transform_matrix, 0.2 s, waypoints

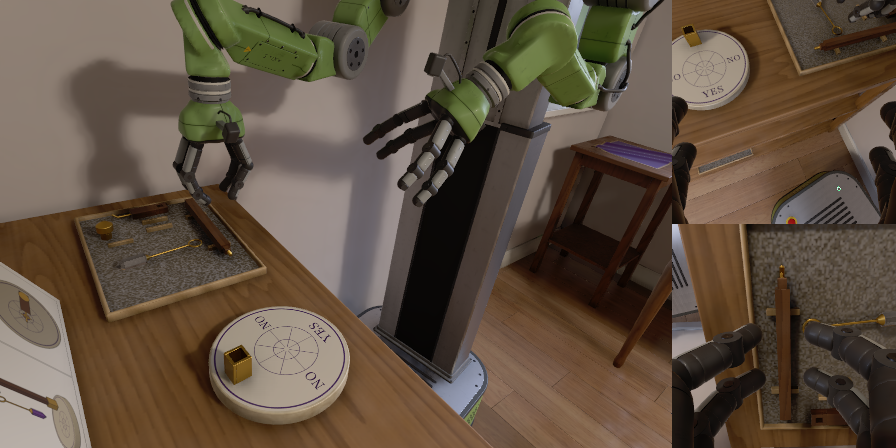R 507 -152 117, 0 0 -100, 98 -20 0, 28, tips 18 -22 147, 18 22 147, -18 22 147, -18 -22 147. L 362 89 211, 56 -40 -72, -54 -84 5, 126, tips 18 74 147, 18 -74 147, -18 -74 147, -18 74 147. Camera 850 402 430, -67 -56 -49, -68 73 10
right matrix: 0.200 0.980 0.000 0.507 0.980 -0.200 0.000 -0.152 0.000 0.000 -1.000 0.117; gripper: 0.028; thumb: 0.018 -0.022 0.147; index: 0.018 0.022 0.147; middle: -0.018 0.022 0.147; ring: -0.018 -0.022 0.147
left matrix: 0.628 -0.536 0.565 0.362 -0.360 -0.843 -0.399 0.089 0.690 0.047 -0.722 0.211; gripper: 0.126; thumb: 0.018 0.074 0.147; index: 0.018 -0.074 0.147; middle: -0.018 -0.074 0.147; ring: -0.018 0.074 0.147

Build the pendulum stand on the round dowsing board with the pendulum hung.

right matrix: 0.200 0.980 0.008 0.508 0.980 -0.200 0.006 -0.151 0.008 0.007 -1.000 0.117
left matrix: 0.627 -0.536 0.566 0.361 -0.360 -0.843 -0.399 0.089 0.691 0.046 -0.721 0.211
